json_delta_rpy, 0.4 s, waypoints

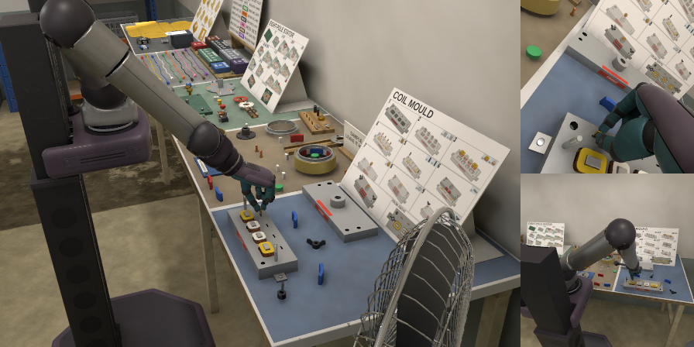R 366 -304 56, 6 -1 -100, 99 -11 6, 0, tips 15 38 124, 17 52 125, 7 45 65, -10 42 58, -22 41 53. Base. Camera 46 -1335 706, 26 85 -46, 95 -32 -4

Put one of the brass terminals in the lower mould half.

{"arm": {"position": {"x": -0.4, "y": 0.0, "z": -2.5}, "rotation": {"roll": 0.2, "pitch": 0.9, "yaw": -1.3}, "thumb": {"thumb_x": 0.8, "thumb_y": 3.9, "thumb_z": -1.1}, "index": {"index_x": 0.2, "index_y": -4.1, "index_z": -1.4}, "middle": {"middle_x": 0.0, "middle_y": 0.0, "middle_z": 0.1}, "ring": {"ring_x": -0.2, "ring_y": 0.6, "ring_z": -0.7}, "little": {"little_x": 0.3, "little_y": 0.0, "little_z": 0.1}}, "base": {"forward": 0.0, "left": 0.1, "turn_left": 0.0}}
